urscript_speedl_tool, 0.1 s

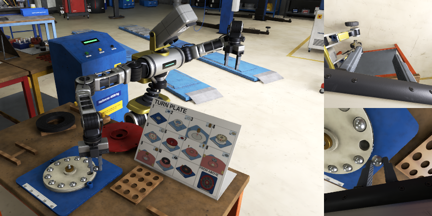R -256 719 886, 1 100 -5, 96 0 29, 23. L 389 476 1476, 0 100 0, 54 0 -84, 70. Base. Camera 793, 1 45 89, 100 -1 0

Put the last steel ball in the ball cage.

speedl(in_tool([0.080, -0.073, 0.078, -0.02, 0.15, 0.01]), a=5) # right
rq_move(216) # right
speedl(in_tool([0.000, 0.000, 0.000, 0.00, 0.00, 0.00]), a=5) # left
rq_move(92) # left
set_base([0.000, 0.000, 0.00])
